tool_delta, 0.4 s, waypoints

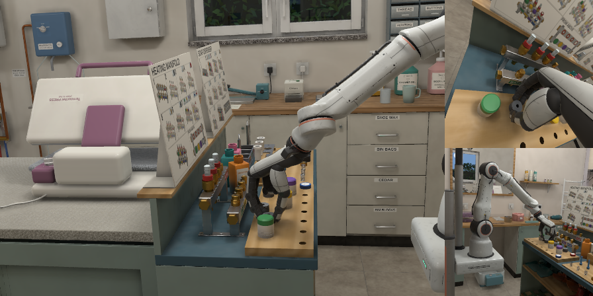R 97 524 1313, 0 100 -1, -77 0 63, 26, tips 22 44 176, 33 90 178, 9 91 178, -14 57 90, -30 56 82. Base. Camera 1435, -1 25 97, 100 5 0

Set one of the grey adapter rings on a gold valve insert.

R507512451500500504485t500512497i499493498m500492497r500501494l501502495 B500500500
